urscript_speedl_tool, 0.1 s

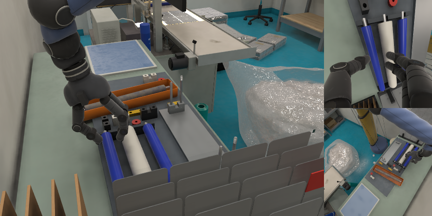R -151 468 604, 28 96 -2, 96 -27 5, 41, tips 0 -32 177, 15 31 178, -15 31 178. Base. Camera 1442, -1 54 84, 100 2 0

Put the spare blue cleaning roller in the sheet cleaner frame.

speedl(in_tool([-0.159, -0.026, 0.008, -0.18, 0.27, -0.58]), a=5)
rq_move(187)
set_thumb([0.000, 0.000, 0.000])
set_index([0.000, 0.000, 0.000])
set_middle([0.000, 0.000, 0.000])
set_base([0.000, 0.000, 0.00])
